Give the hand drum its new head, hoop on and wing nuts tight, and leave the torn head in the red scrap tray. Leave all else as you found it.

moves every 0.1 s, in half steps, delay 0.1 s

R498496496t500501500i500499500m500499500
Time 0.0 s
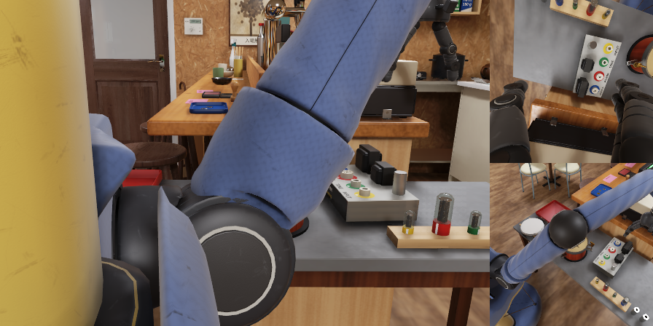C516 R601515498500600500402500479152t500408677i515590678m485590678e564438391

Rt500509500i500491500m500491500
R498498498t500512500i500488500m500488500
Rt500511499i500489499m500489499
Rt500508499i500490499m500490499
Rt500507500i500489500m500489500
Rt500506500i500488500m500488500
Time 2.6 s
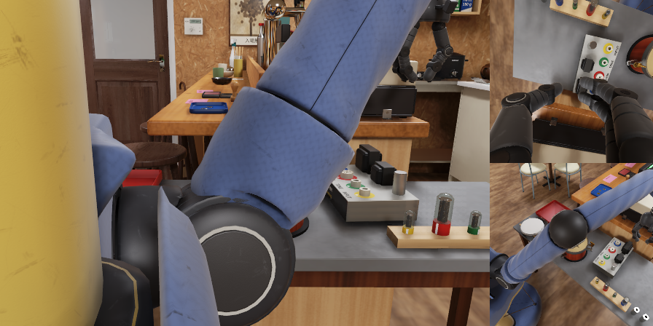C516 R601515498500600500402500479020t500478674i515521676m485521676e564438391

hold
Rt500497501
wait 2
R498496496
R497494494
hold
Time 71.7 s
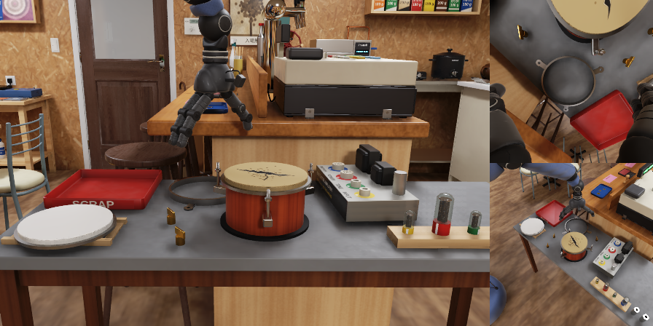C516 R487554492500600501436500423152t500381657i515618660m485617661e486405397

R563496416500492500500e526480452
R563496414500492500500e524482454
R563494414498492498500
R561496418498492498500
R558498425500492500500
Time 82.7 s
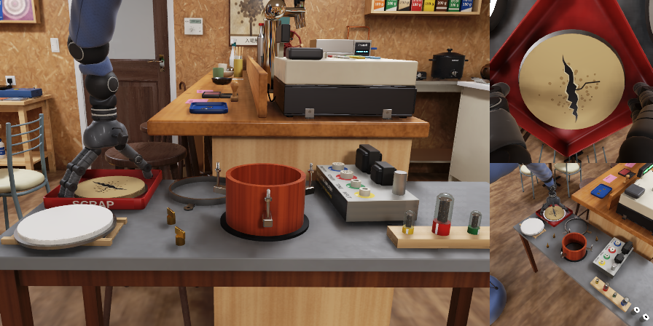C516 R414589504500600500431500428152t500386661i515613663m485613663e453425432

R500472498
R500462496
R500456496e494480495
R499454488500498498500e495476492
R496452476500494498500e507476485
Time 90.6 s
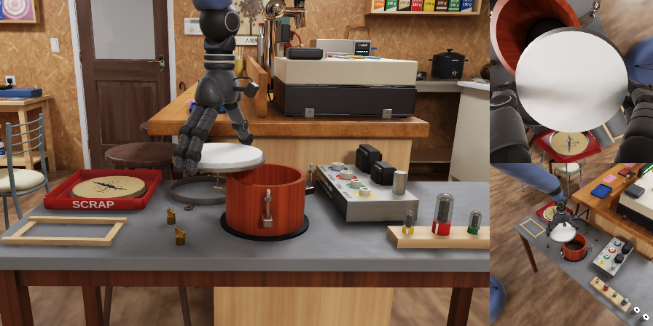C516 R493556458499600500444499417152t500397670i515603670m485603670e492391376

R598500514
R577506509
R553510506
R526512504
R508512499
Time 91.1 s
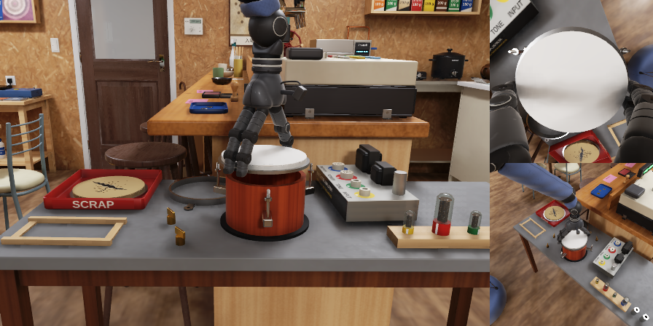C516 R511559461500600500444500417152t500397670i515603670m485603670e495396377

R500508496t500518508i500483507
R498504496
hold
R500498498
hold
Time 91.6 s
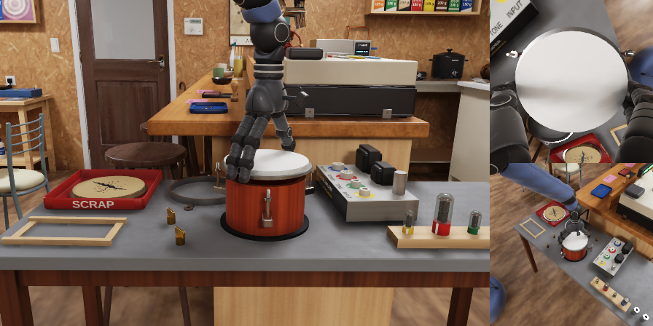C516 R512561461500600500444500417152t500397670i515603670m485603670e495397378

hold
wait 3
R498508498
R498520500
R498524500
R500520498
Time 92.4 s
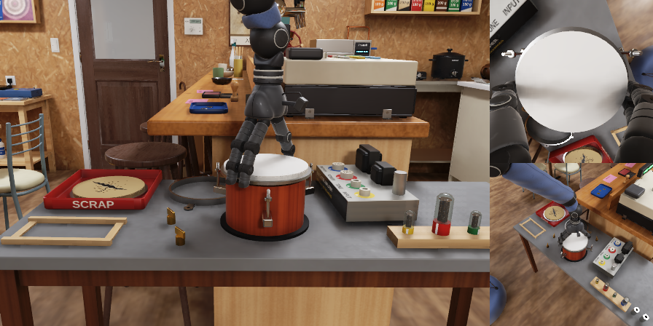C516 R511565462500600500444500417152t500397670i515603670m485603670e496400379

R500518496
R498516496
R498508498
hold
hold
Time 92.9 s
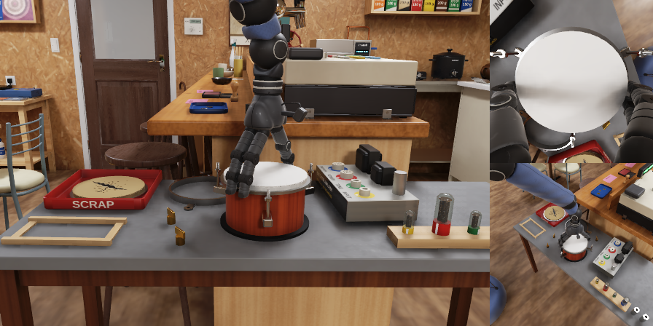C516 R511569462500600500444500417152t500397670i515603670m485603670e497403381

hold
Rt500509504i500491504m500493503
R500500496t500501500i500500501m500500501
Rt500499499i500502499m500502499
Rt500498499i500503498m500503498
Rt500496498i500503497m500503497
Rt500491493i500508494m500508494
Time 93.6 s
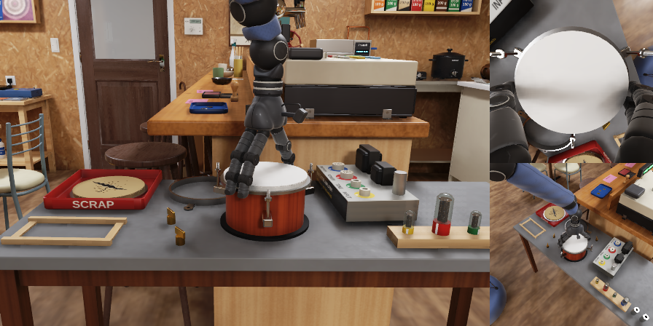C516 R511569461500600500444500417152t500393667i515607667m485607667e498403381

Rt500487488i500512492m500512492
hold
Rt500494494
hold
hold
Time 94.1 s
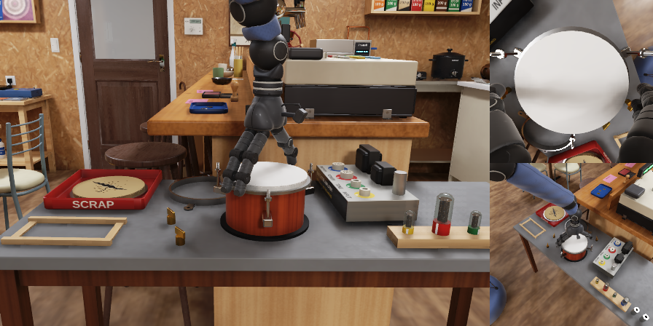C516 R511569461500600500444500417152t500381656i515618660m485618660e498403381

hold
R500478498
R498458500
R491444507500502500500
R480444520500506500500
R462458543500508500500
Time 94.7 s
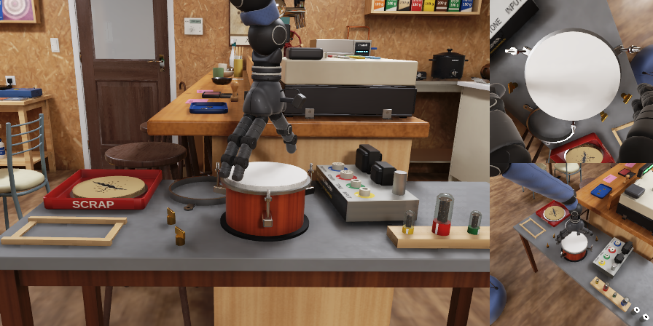C516 R508558465500600500442500419152t500381656i515618660m485618660e495397378

R446476567500508500500e482520548
R436490578500508500500
R434496578500508500500
R434496578500508500500
R434496578502508500500
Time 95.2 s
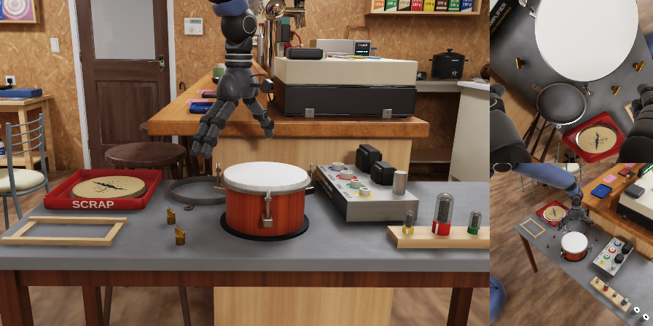C516 R493556485500600499436500423152t500381656i515618660m485618660e489403392

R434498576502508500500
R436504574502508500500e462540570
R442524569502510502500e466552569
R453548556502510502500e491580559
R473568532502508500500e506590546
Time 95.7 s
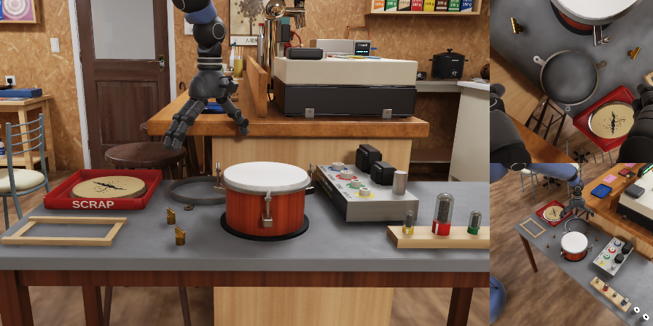C516 R476565506500600499429500430152t500381656i515618660m485618660e481415409

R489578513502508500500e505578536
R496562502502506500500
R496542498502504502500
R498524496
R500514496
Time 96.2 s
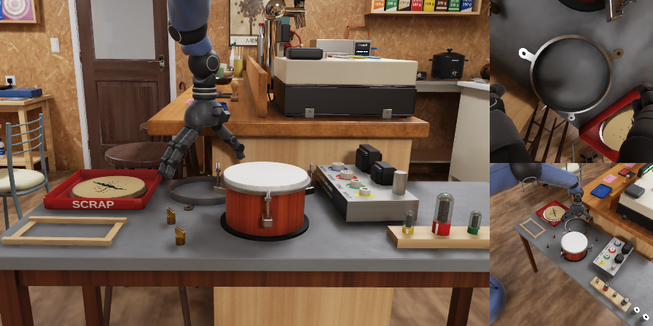C516 R475578507500600500426500433152t500381656i515618660m485618660e482427414

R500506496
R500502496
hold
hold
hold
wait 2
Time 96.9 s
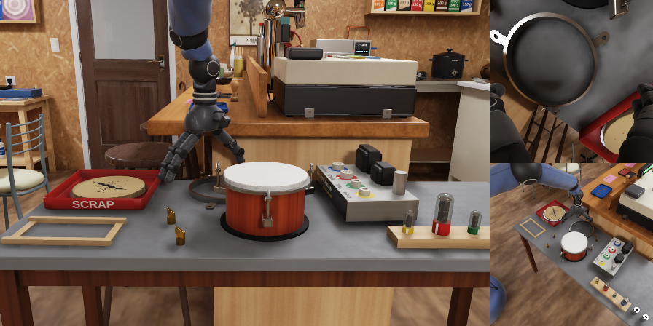C516 R475580507500600500426500433152t500381656i515618660m485618660e483428414

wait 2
R520494500
R540494503
R547496504500502500500
R545496504
R534496503
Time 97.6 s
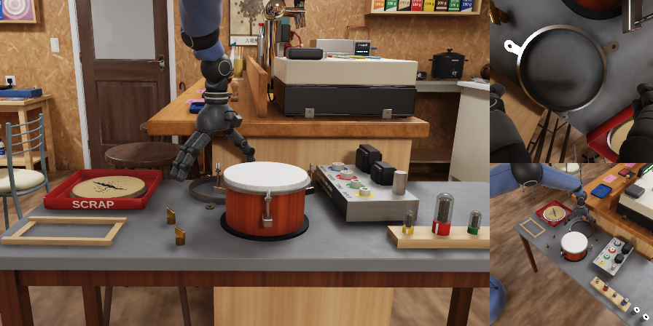C516 R484580509500600500425499433152t500381656i515618660m485618660e484430414

R520496500
R510496499
R506496497
hold
hold
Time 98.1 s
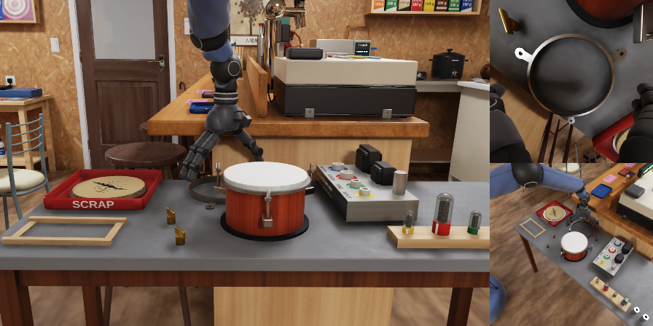C516 R488580509500600500425500434152t500381656i515618660m485618660e484431414

R500494498
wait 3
R500508496
R500522496
R502534498
R500538498
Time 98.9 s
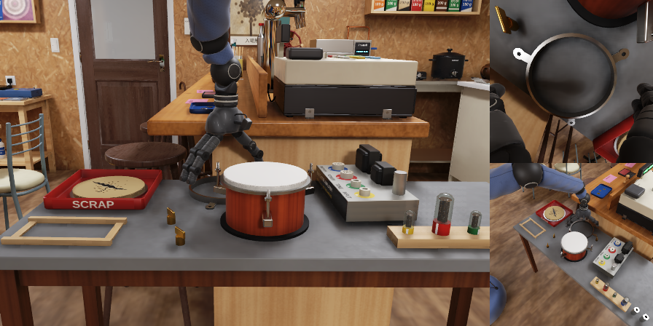C516 R488585509500600500425500434152t500381656i515618660m485618660e484434415

R498532496
R500520496502502500500
R500508496
hold
hold
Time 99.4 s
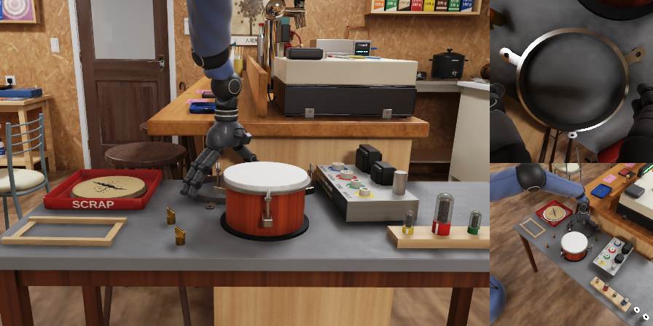C516 R488591509500600500425500434152t500381656i515618660m485618660e484437416

hold
Rt500508508i500491506m500491506
Rt500512511i500487509m500487509
Rt500512510i500488508m500488508
Rt500514510i500492505m500492505
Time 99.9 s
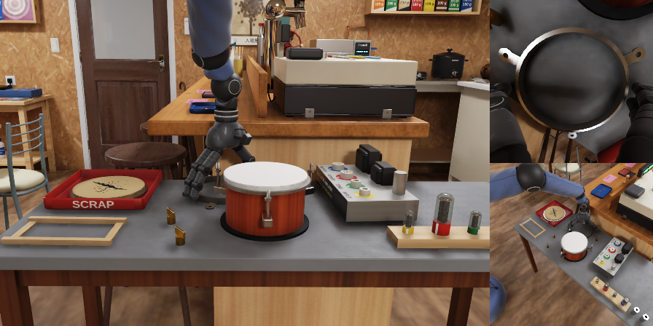C516 R488591509500600500425500434152t500391666i515608668m485608667e484437416

Rt500513509i500487508m500487508
Rt500512508i500498501m500497502
Rt500508503i500491504m500491504
Rt500518507i500483507m500483507
Rt500528509i500474510m500474510
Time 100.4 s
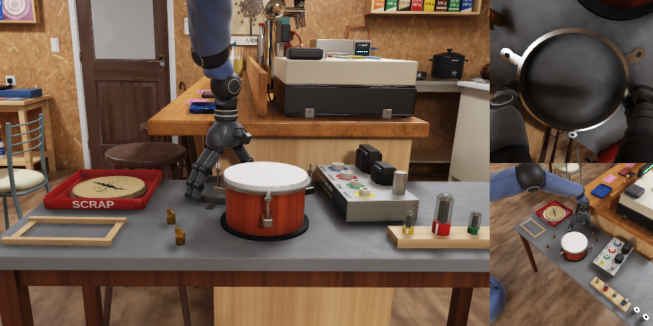C516 R488590509500600500425500434152t500397670i515604669m485604669e484437416

hold
Rt500529511i500475510m500475510
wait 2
R494482495
R486464495
R473440494
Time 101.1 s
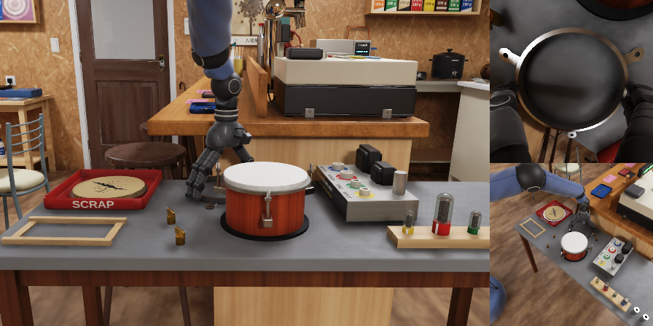C516 R487588509500600500425500434152t500397670i515603670m485603670e485435415

R469420493
R477400494
R494390497
R500388496
R503392494
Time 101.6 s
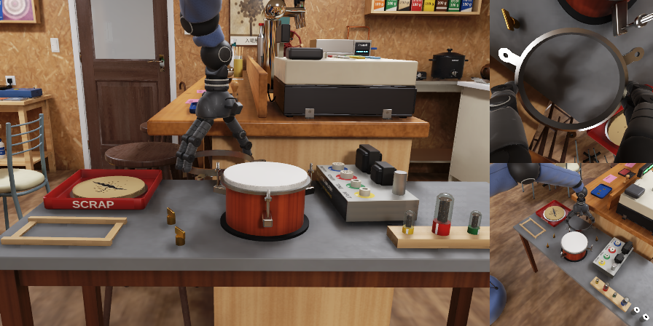C516 R483563508500600501425501434152t500397670i515603670m485603670e485420408

R514416475498496498500
R524442454498492498500e506460471
R538470432500490500500e507454463
R549488417500490500500e512458457
R552496409498488500500e526474450
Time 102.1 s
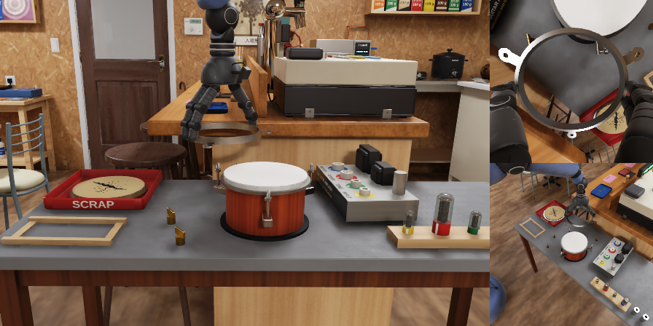C516 R489551497500600501429501430152t500397670i515603670m485603670e488405395

R554498409498488500500e530480449
R556500407498488500500e526480450
R554500405500486500500e522478448
R550500409500488500500
R549502415498488500500
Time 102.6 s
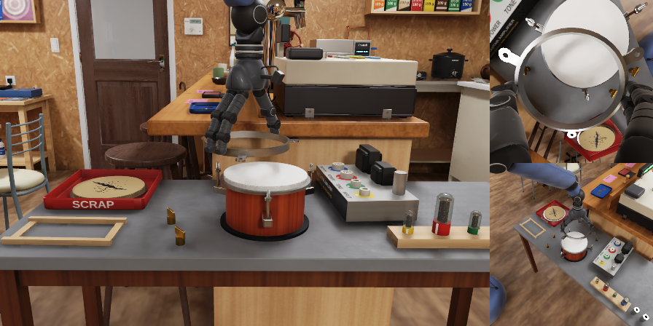C516 R506552470500600501439501421152t500397670i515603670m485603670e495397378

R537512437498490500500
R521522462500492498500
R507522483
R501514494498498500500
R500506498
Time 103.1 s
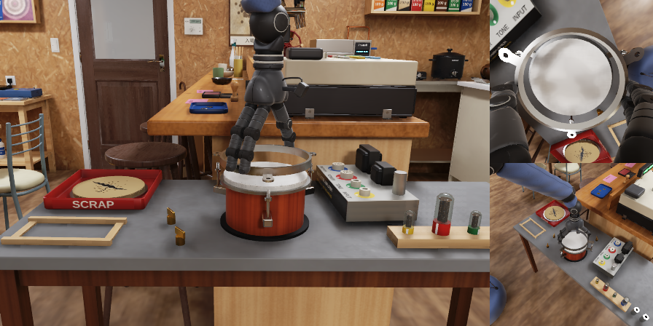C516 R511558460500600500444500417152t500397670i515603670m485603670e497397375

R500500498
hold
hold
hold
R498496498
hold
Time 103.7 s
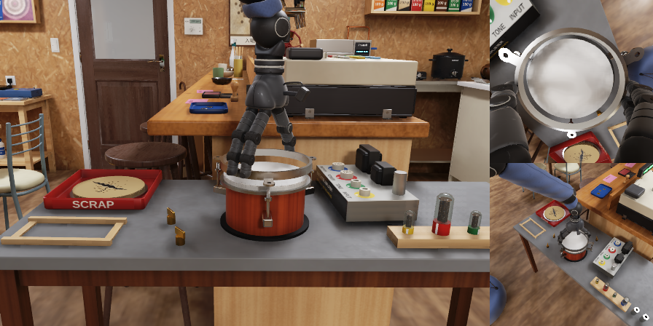C516 R511559461500600500445500417152t500397670i515603670m485603670e497397375

R498496498
hold
hold
Rt500530511i500477509m500477509
R500494498502500500500
hold
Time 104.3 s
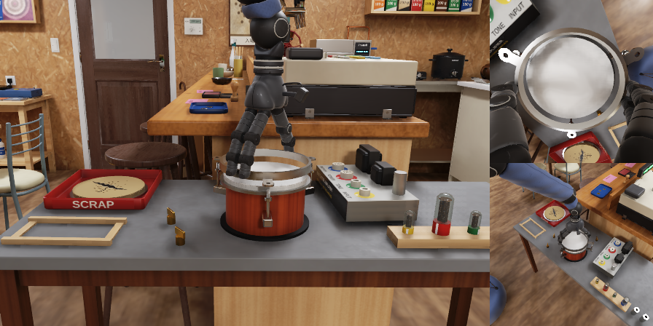C516 R511559461500600500445500417152t500397670i515603670m485603670e497397375

hold
hold
R500496498
R502500498
R500502498
R500504498
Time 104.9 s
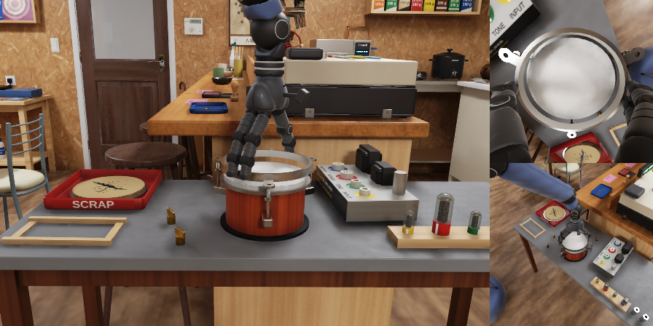C516 R512560461500600500445500417152t500397670i515603670m485603670e497398375

R500506496
R500506496
hold
R498496498
hold
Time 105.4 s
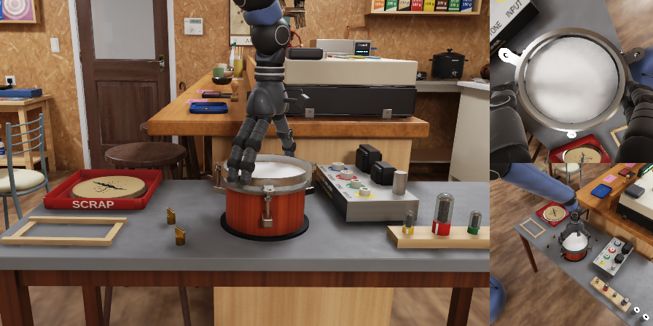C516 R512562461500600500445500417152t500397670i515603670m485603670e498399376

hold
R500502496
R500508498
R500510498500504500500
R500506498500506500500
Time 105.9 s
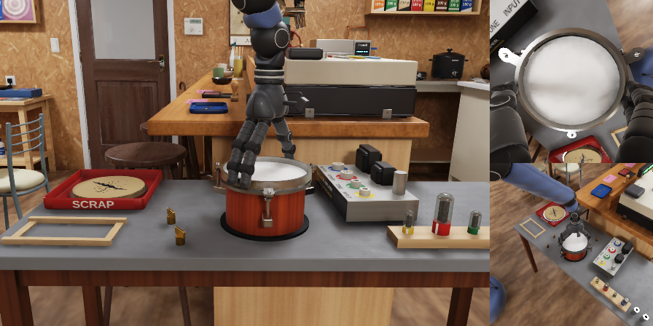C516 R512565461500600500443500418152t500397670i515603670m485603670e499401377

R500502496500506500500
R500498498500508498500
hold
hold
R500496498502506500500
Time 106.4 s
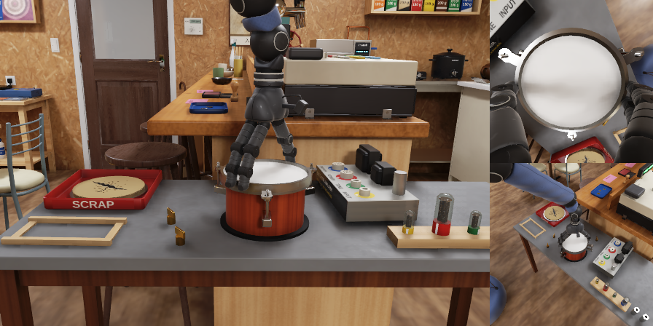C516 R512565461500600500441500419152t500397670i515603670m485603670e499402377

R500498498t500519508i500485507m500485507
Rt500504502i500496502m500497502
Rt500499499i500501499m500501499
Rt500498498i500502498m500502498
Rt500497497i500503497m500503497
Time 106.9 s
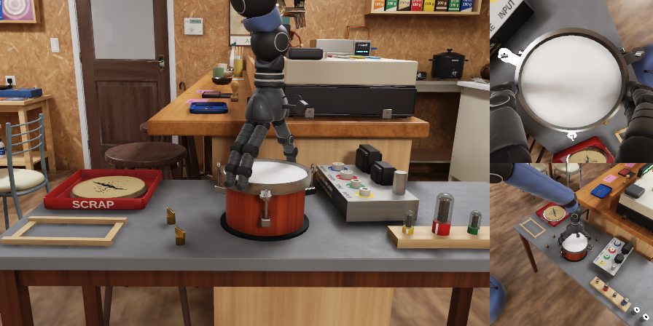C516 R512565461500600500440500420152t500395668i515606668m485606668e499402377

Rt500494495i500505496m500505496
Rt500491493i500508494m500508494
Rt500493495i500505497m500505497
hold
hold
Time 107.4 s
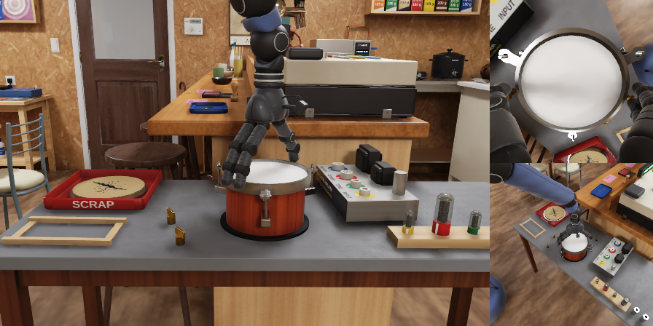C516 R512565461500600500440500420152t500386661i515613663m485613663e499402377

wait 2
R498482496
R498468496
R500460496
R500464496
R500478498
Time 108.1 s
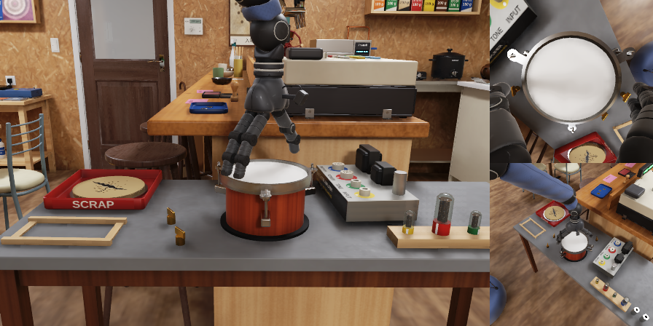C516 R512558461500600501440501420152t500386661i515612663m485613663e498398374

hold
hold
hold
R496478496500502500500t500504503i500496503m500497502
R490462497500506500500t500512509i500488509m500489508
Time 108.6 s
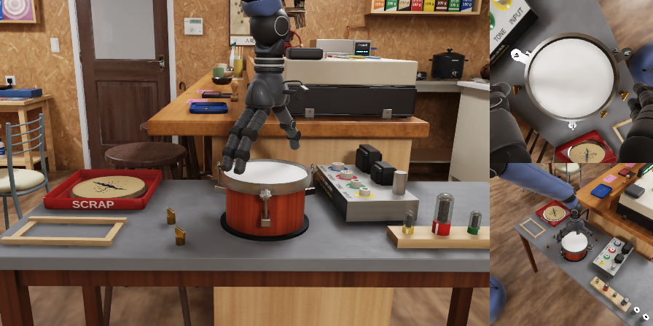C516 R511557461500600500439500421152t500387662i515612664m485612664e497397374

R480456496500508500500
R469460495500508500500t500510508i500487509m500488509
R461468495500508500500t500510507i500487508m500487508
R453476494500508500500t500510507i500487506m500486507
R453484494500508500500t500512505i500487504m500486505e495496506
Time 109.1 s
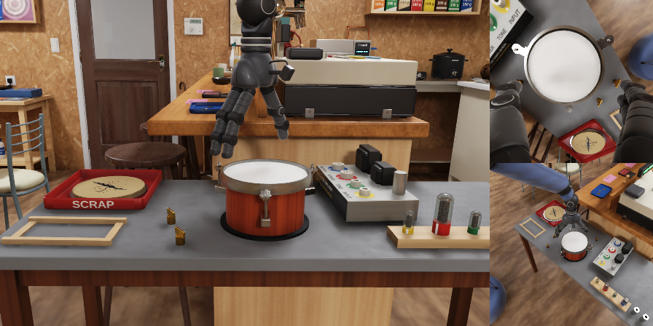C516 R503548460501600500433501426152t500403674i515593677m485594676e495391370

R449486494500506500500t500511502i500489501m500488502
R449490494500504502500t500509500i500487500m500487500
R447494494500506502500t500504500i500489500m500489500
R449496492500506500500t500505500i500488500m500489500
R447498493500506500500t500509500i500488500m500488500
